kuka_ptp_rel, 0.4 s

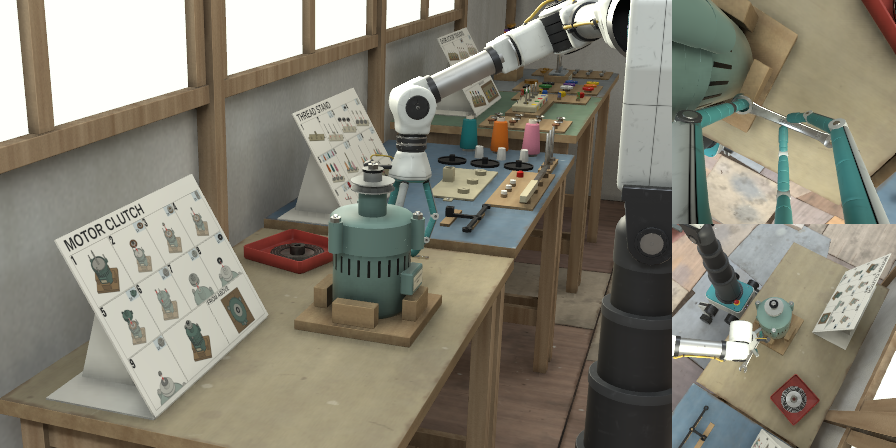R joints 74 70 -99 96 -95 64 -60, 449 -355 83, 0 8 -100, -7 -99 -8, 46, tips 0 -64 200, 11 5 200, -11 5 200. Torso joints 405. Base. Camera 59 1417 696, 28 -91 -29, -96 -29 1

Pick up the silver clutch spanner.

PTP_REL {A1 -3.23, A2 0.68, A3 0.46, A4 -3.05, A5 5.49, A6 -4.73, A7 -6.36}
GRIP(31.3)
